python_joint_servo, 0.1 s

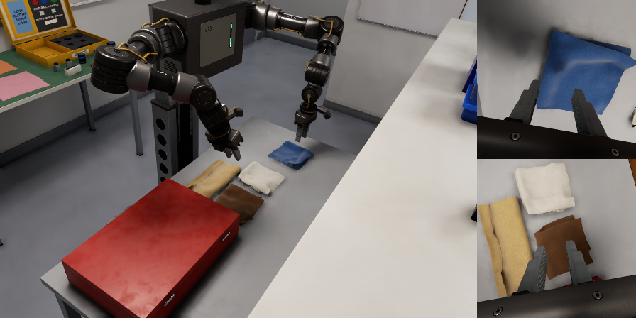R joints 112 62 -125 122 -47 7 55, 459 -305 211, 15 41 -90, 99 2 17, 27. L joints 91 20 -117 100 -60 -3 -13, 495 147 80, 0 -7 -100, -3 -100 7, 44. Torso joints 794. Base. Camera 1027 -1113 941, -45 66 -60, 80 60 7
right.servo_j([1.960, 1.087, -2.175, 2.124, -0.821, 0.122, 0.965])
right.gripper.move(0.027)
left.servo_j([1.584, 0.356, -2.044, 1.745, -1.039, -0.049, -0.234])
left.gripper.move(0.044)
torso.move(0.794)
base.move(0.000, 0.000, 0.000)

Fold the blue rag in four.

left.servo_j([1.546, 0.352, -2.068, 1.708, -1.023, -0.073, -0.276])
